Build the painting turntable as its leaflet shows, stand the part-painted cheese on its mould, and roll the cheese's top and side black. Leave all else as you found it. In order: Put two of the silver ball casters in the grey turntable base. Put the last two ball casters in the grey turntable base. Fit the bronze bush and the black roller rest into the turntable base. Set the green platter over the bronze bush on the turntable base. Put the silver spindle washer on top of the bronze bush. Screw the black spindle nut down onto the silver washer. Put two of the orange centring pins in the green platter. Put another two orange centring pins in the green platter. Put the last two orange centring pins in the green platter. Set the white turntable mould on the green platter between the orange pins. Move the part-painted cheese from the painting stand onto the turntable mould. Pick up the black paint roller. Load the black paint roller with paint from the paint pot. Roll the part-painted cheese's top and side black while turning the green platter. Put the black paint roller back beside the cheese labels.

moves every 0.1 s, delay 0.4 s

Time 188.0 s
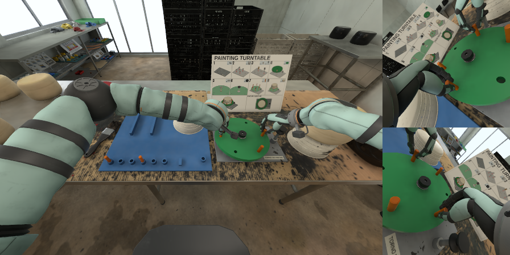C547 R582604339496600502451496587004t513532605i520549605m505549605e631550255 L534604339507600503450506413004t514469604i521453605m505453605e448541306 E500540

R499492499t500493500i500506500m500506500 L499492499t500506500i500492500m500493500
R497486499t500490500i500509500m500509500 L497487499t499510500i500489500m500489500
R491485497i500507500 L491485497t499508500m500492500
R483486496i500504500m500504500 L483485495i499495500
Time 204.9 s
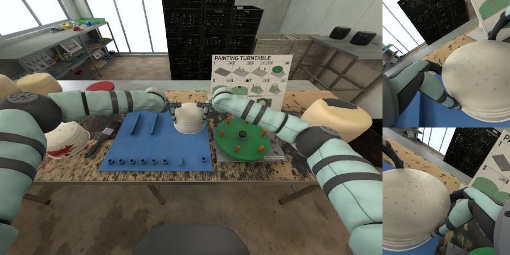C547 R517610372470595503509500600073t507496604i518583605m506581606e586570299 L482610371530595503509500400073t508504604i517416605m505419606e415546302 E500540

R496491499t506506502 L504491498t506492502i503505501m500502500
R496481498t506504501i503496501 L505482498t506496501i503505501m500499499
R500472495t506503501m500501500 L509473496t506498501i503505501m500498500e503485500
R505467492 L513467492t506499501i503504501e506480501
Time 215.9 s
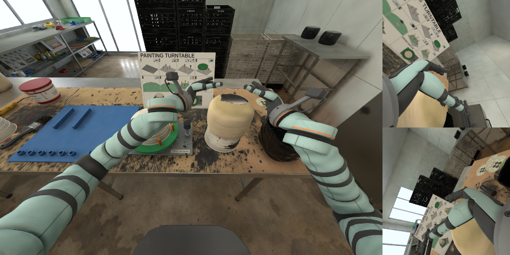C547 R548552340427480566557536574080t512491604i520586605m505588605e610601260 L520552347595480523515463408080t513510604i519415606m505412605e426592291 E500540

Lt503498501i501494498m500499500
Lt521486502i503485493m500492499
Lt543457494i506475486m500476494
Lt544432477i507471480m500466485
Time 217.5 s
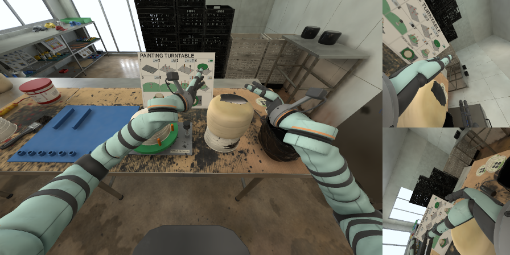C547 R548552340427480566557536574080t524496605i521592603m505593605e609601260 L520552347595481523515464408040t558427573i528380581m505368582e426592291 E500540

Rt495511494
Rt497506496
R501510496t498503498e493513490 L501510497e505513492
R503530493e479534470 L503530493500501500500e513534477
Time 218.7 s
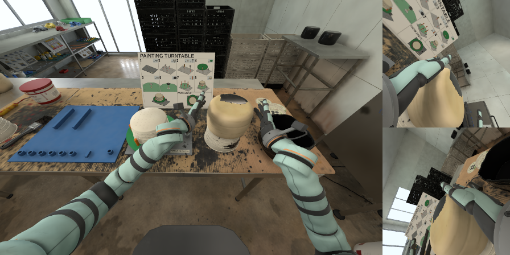C547 R551575337428480566558536573041t558573573i529622579m505632582e595619238 L523575343596481521513464408040t557427573i528380581m505368582e432611276 E500540

R492509503e491503502 L507509499
R495503501e496502502 L504502499
Re499500501
hold
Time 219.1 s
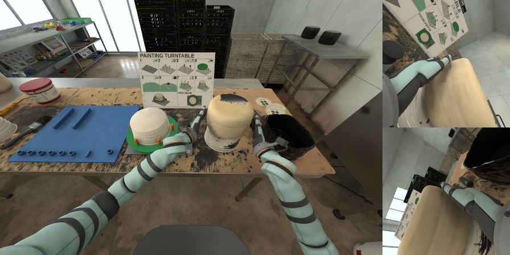C547 R551592339428480566558536573041t558573573i529622579m505632582e590622229 L526592345596481521513464408040t557427573i528380581m505368582e433615270 E500540

hold
hold
R497498500i500497503m499496505 L502498498i500501501m499504505
R494498501 L505498498
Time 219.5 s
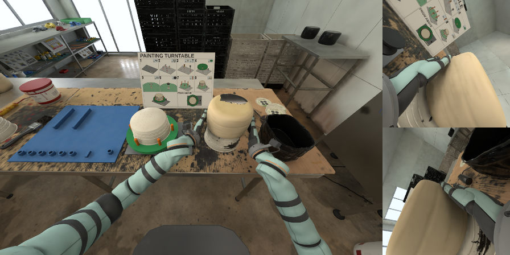C547 R549595340428480567558536573041t559573573i529622579m505632582e588623230 L528595345596481521513464408040t558426573i528380581m505368582e436616269 E500540

R493498501 L506499498
R492498501m500497503 L506499497i500500499m500504504
R491498501i500504495m500497503 L507498497i501496495m500504504
R490498502i500504495m500496504 L509498497m500504504
R488498502t497499504i499501499m500499501 L511498496m500501501
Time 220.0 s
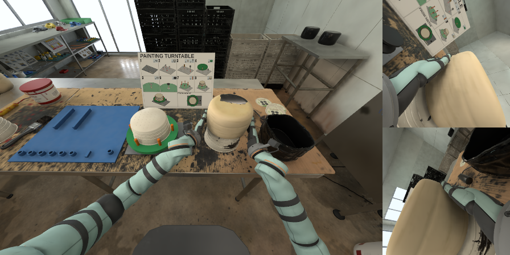C547 R548595341428480567558536573036t560575570i528618584m504628587e586624230 L529595345596481522514463408035t559425570i528382584m504372587e437616268 E500540

R487497503t495499504i499497503m500494506 L512498496t497501505i499501501m500504504
R487497503t494499505i499494507m500489510 L512498496t494501505i499505506m500510509
R486497503t494499506i498492508m499487512 L513498495t493500506i498508508m500515513
R486497503t492501505i498493507 L513497495t494501506
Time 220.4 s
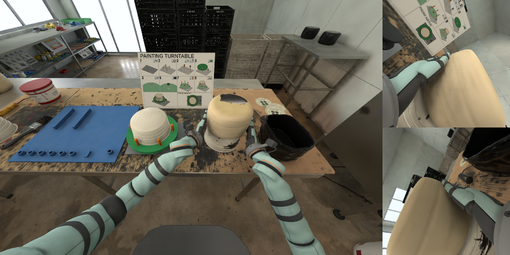C547 R547595341429480568559536572035t561576568i529620581m505627588e585624230 L530595345595480523515463408034t560424567i529379581m504374588e439617268 E500540

Rt491501505 Lt492499506i498507507m500515512
Rt492501505 Lt492499506
Rt492501505
Rt491501505 Lt493500506
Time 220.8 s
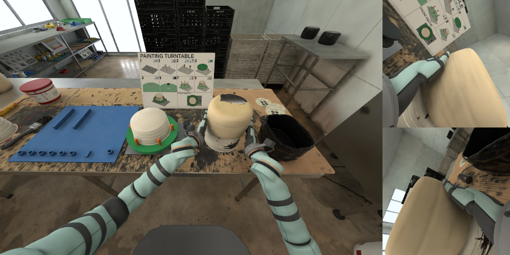C547 R546595341430481569560536571032t561577566i529617585m506626589e582625230 L531595345595481525517464408032t562424566i529383585m505376591e441618266 E500540

Rt491501505 Lt494501506
hold
Rt491501505 Lt493500506
Lt492499506
hold
Rt491501505 Lt492500506
Lt493501506
hold
R485497503 L514496494t491499505
R484497503 L515496494
Lt491499505
Lt491499505
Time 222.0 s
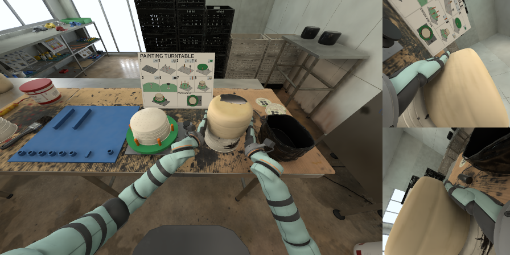C547 R546595341430481569561536571031t559578566i529617585m505626589e582625230 L531596345595482525517464408031t561424566i529383585m505377591e441618266 E500540

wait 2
R484493503 L515492494
R484489503 L515488494t491499505
R485485502i499495505e503498515 L515484494
R484482502e504498516 L515481493
R484480501e504497517 L515479492
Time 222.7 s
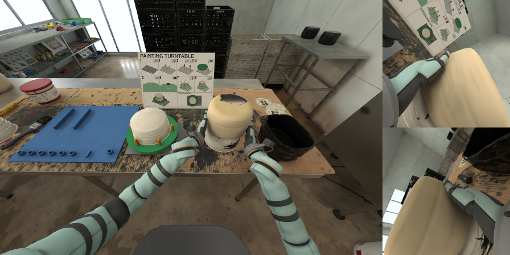C547 R546595341431481569561536571031t559578565i529617585m505626589e582625230 L531596345595482525517464408030t561423565i530383585m505377591e441618266 E500540

R484480500e504497517 L514479491t494500506m503514511
Re503497515 L514483491
Lt493500505
L515490492
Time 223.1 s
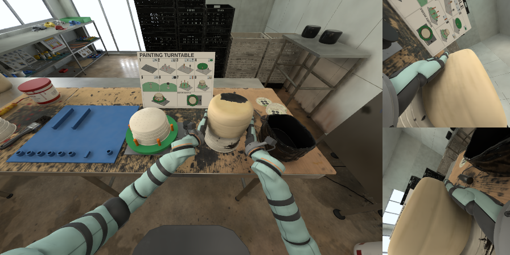C548 R546593341431481570561537570030t556580565i526618584m503628587e581625230 L531593344595482526518462409029t557421565i527382584m501376591e442617265 E500540

hold
hold
R483481501 L514480492
R480470500 L511469492
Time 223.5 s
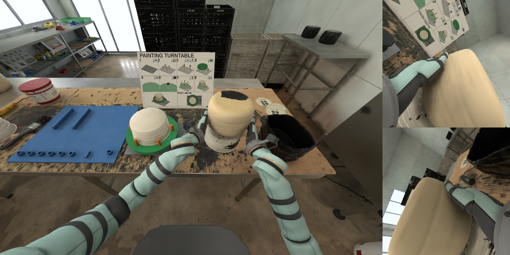C547 R546590341431481570561537570031t556580565i526618584m503628587e582625232 L531590344595482526517462409029t557421565i526382584m500376590e442617267 E500540

R471465501502494499500t495499505 L501464492503504499500
R459466502502492499500e490497537 L489465491503502499500
R448469502502490500500e484497538 L478468491502501499500e482493511
R442473501502489500500e478496536 L472472491502500500500e477493508
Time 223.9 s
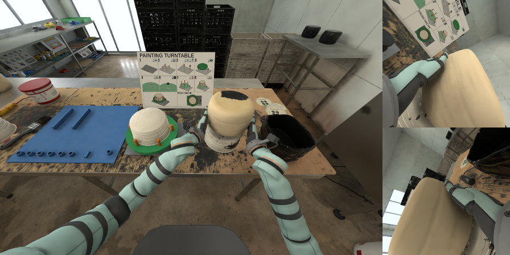C547 R546589341431481570561538570030t555580565i526618584m502628587e582625232 L531589344595482526518462409029t556421565i526382584m500376590e442616267 E500540

R439479501502488499500e478495532 L470478491503499500500e478496502
R439484500502487499500e480494529 L469484491503497499500
R439489500502486500500e481493527 L470488491502497499500e489506488
R439491500502486500500e482493526 L470490492502497500500e490505487
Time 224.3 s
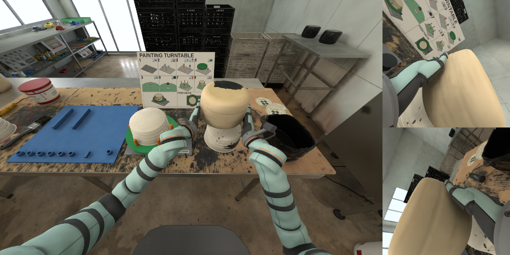C547 R536578341428481567558538572030t555580565i526618584m502628587e576624242 L520578344594481530521461410029t556421565i526382584m500376590e436615268 E500540

R439492500502486500500 L470492493503496500500e485502489
R439491499502486500500 L470491494503496500500
R439491498502486499500 L470491494502497500500
R439491498502486499500 L470492495502497500500
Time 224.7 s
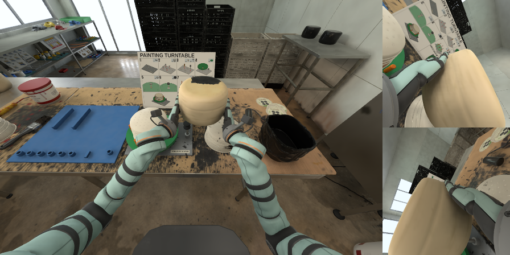C547 R517574342421481559549537578030t555580565i526618584m502628587e568624250 L501574343589481541532462413029t556421565i526382584m500376590e428618262 E500540

R439492497502486500500e482486527 L470492495502496500500e480496492
R440494497502486500500 L471494496502496500500e479495492
R443496496502487500500 L475497497503497500500
R448499495502488500500e486485522 L479499498503499501500
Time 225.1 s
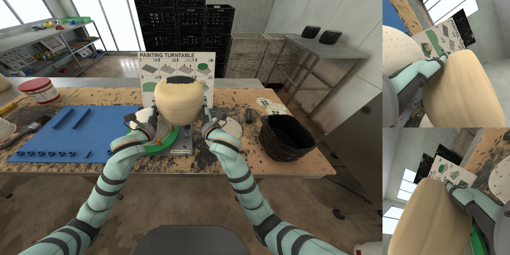C548 R494574343413481546537537585030t555580565i526618584m502628587e557621258 L478574341582482554544462419029t556421565i526382584m500376590e418620251 E500540

R456501494502489500500e494485523 L487501498502500501500
R464502494502491500500e495487519 L495502499502501500500
R473502493e494491512 L503502500
R479501492e494494508 L510502500
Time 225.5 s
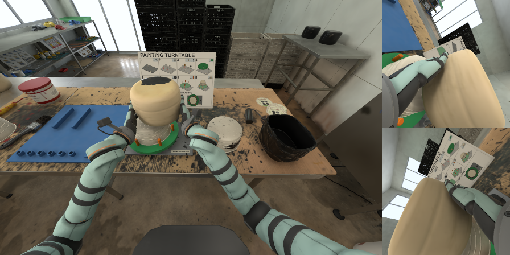C548 R477575344409481536527537589030t555580565i526618584m502628587e553618263 L461576341576481563553462424029t556421565i526382584m500376590e412619244 E500540

R483500492e495495507 L513501500502504501500
R485500493e496495507 L515500501
Re496495507 L515499502
Rm499488511 Lm502514511
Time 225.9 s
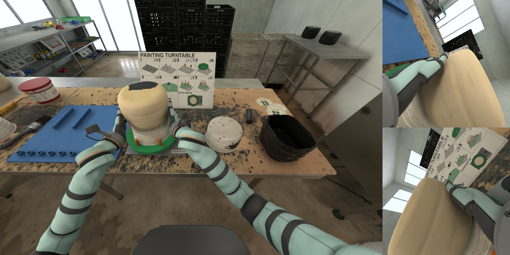C547 R467580344407481530521537590030t555580565i526618584m502628587e552615267 L452580340572481567557462427029t556421565i526382584m500375590e408619237 E500540

Lt493500506
R485497495
Rt493500504 Lt494500505
Rt494500505i498497503m499492508 L514497503t494500505i498503503m501509507
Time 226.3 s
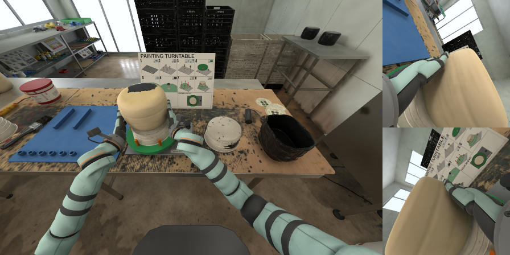C547 R466582345406481529522535591031t558579565i529617584m506627588e551616268 L451582341572481567558464427029t558422565i529382584m503377591e408620236 E500540

R486496495t497498506i499502498m498499501 Lt496501506i499499499m501499500
R487496495t498497506i499505494m498504495 L513497502t497502506i499495495m501492492
R488496496t498497507i499505494m498504495 L511497502t498503507i499495494m501492491
R491497497t497496509i499504495m498504496 L509497502t497504509i499496495m501494493
R494497498t496495510 L506497501t496505510m501497496
R497497499500497500500t496494512i500501500m498501499 L502498500500503500500t496506511i500499499m501498497
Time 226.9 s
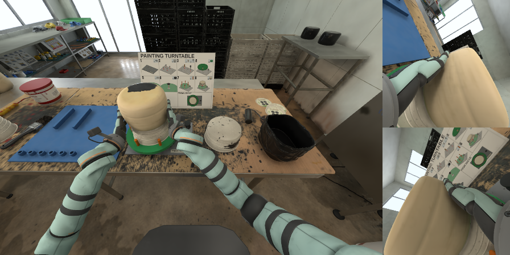C547 R465582345406481529521535591033t560579563i530620582m507629585e551615269 L451582341572481566558464427033t561422564i529380582m504372587e408619237 E500540

R501497500t496494512m498499501 L499498499t495506512
R505497501t495495511m499499501 L494498497i500501501m500501501
R509497502t495495510m500499501 L490498496t495505510m499501502
R508497502t496495508m501500501 L493498497t496504508
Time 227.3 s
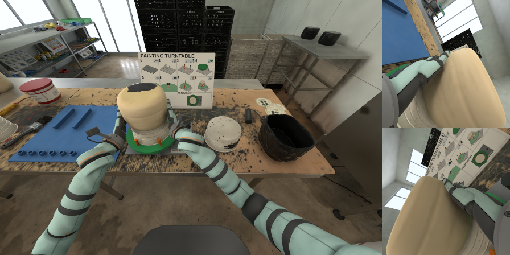C547 R466582345406480527519536591038t560578565i529623577m505633580e552615269 L450582341573480565556463426038t560422565i529377577m505367580e406619237 E500540

Rt497496506
Rt497498503 Lt498502503m500501501
Rt499498502
Lt498500501
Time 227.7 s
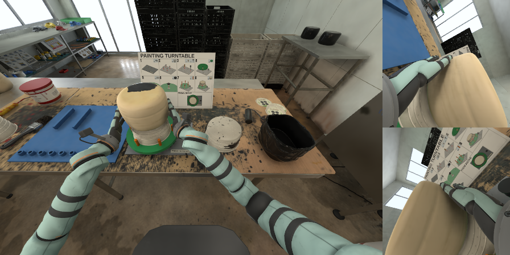C547 R469582346405480526517536592043t556572577i529622579m504632581e557615270 L447582340574480564555463425043t556428577i528378578m505367581e402616234 E500540

Rt499499501 Lt500501501 E489500
Rt499499501 Lt500501500 E470500
Rt500500499 Lt501501500 E455500
Rt501500499 Lt501501499 E458500
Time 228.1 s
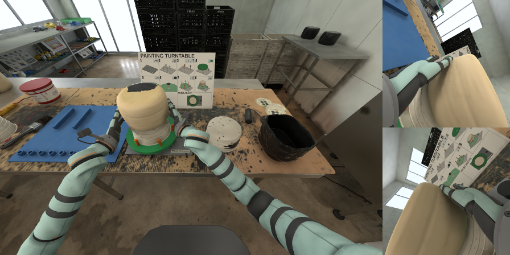C547 R470581346405480526517536592043t555571577i529622579m505631583e557615271 L446582339574480564555464425043t555429578i528377578m505368582e401616234 E500540

Rt502501498 L501498499t500500499
Rt502501498 Lt501500499
Lt502498497
Rt501501498
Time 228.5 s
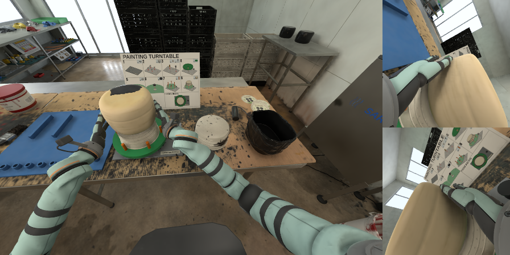C547 R455581341403480514506536593042t555571576i529622579m505631583e551615277 L433582332566480572564463432043t555429577i528377578m505368582e401616221 E493540

hold
hold
hold
R507499498 L498498494
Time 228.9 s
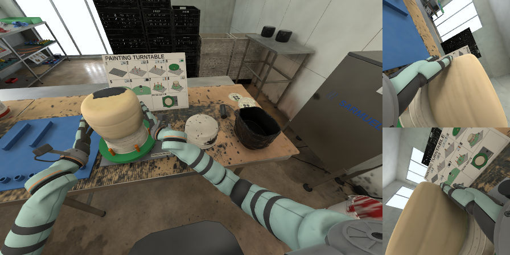C547 R448581338402480507500536593041t557573574i529622579m505631583e548615281 L427582327561480576568464436042t557427574i528377578m505368582e402616215 E489540

R513499498 L495498489
R515498498 L494498487
R514497498 L495497489500500501500
R511494500500500499500 L497494492501501503500
R510492502500500498500 L499491494502502507500
